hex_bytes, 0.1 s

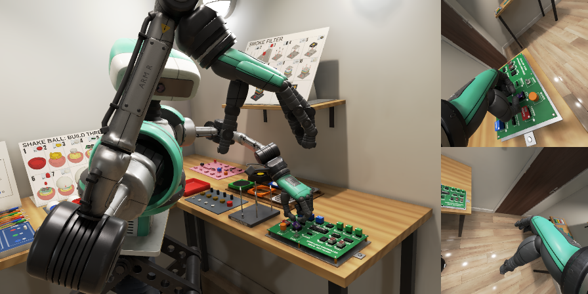R 54 102 471, 0 100 -1, 100 0 6, 96, tips 15 -12 123, 21 106 124, 4 106 125, -13 107 122, -28 104 102. L 189 441 899, 5 100 -5, -65 7 75, 2, tips 18 -33 107, 19 -57 108, 6 -44 74, -10 -41 66, -22 -39 60. Base. Camera 486, -2 21 98, 100 9 0

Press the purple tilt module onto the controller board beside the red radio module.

8008008008008008000008008008008008008008008008008008008008008008007F87FC826800800800FFF8007F3800800800800800800800800800800800800800800800800
